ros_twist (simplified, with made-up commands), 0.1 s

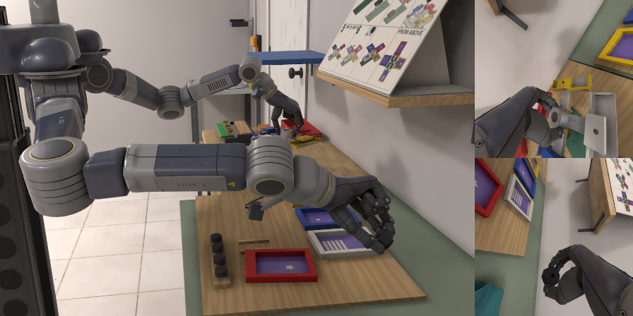R 628 -522 163, 62 -35 -71, 60 79 13, 31, tips 15 23 124, 24 69 125, 6 69 125, -10 43 56, -22 42 51. L 669 259 139, 6 24 -97, -97 26 0, 30, tips 15 -24 124, 24 -71 126, 7 -66 125, -11 -42 56, -22 -42 51. Base. Camera 309 -1153 517, 13 94 -31, 99 -14 -2

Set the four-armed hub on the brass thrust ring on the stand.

right_twist: {linear: {x: 0.000, y: 0.000, z: 0.000}, angular: {x: 0.00, y: 0.00, z: 0.00}}
right_gripper: {position: 0.016}
right_thumb: {thumb_x: 0.000, thumb_y: 0.000, thumb_z: 0.000}
right_index: {index_x: 0.000, index_y: 0.000, index_z: 0.000}
right_middle: {middle_x: 0.000, middle_y: 0.000, middle_z: 0.000}
right_ring: {ring_x: 0.000, ring_y: 0.000, ring_z: 0.000}
right_little: {little_x: 0.000, little_y: 0.000, little_z: 0.000}
left_twist: {linear: {x: 0.003, y: 0.002, z: 0.016}, angular: {x: 0.00, y: 0.00, z: 0.00}}
left_gripper: {position: 0.015}
left_thumb: {thumb_x: 0.000, thumb_y: 0.000, thumb_z: 0.000}
left_index: {index_x: 0.000, index_y: 0.000, index_z: 0.000}
left_middle: {middle_x: 0.000, middle_y: 0.000, middle_z: 0.000}
left_ring: {ring_x: 0.000, ring_y: 0.000, ring_z: 0.000}
left_little: {little_x: 0.000, little_y: 0.000, little_z: 0.000}
cmd_vel: {linear: {x: 0.000, y: 0.000}, angular: {z: 0.00}}
